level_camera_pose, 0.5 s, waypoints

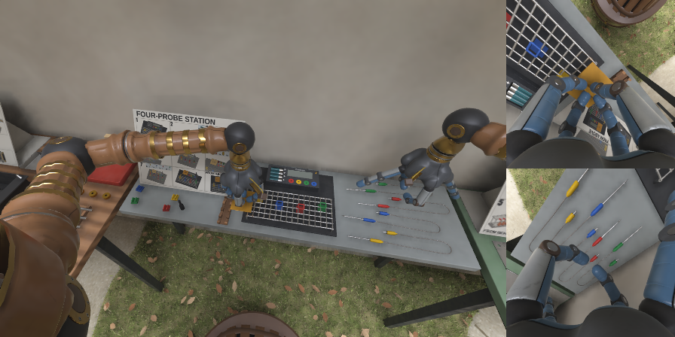R 498 631 422, 0 100 0, 16 0 99, 15, tips 0 -18 163, 146 0 158, 0 18 163, -146 0 158. L -38 683 436, -1 100 -1, -17 -1 -99, 6, tips 0 12 179, 23 0 178, 0 -14 178, -21 0 178. Base. Camera 765, 0 77 64, 100 0 0
R625658355500600500516500599015t500500500i500500500m500500500r500500500 L490671359499600499483499401006t500500500i500500500m500500500r500500500 B500500500

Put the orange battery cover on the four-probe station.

R625658355500600500516500599016i501500500m500501500r499500500 L515671383500600500483500401000t500486492i481502490m500519488r520502489
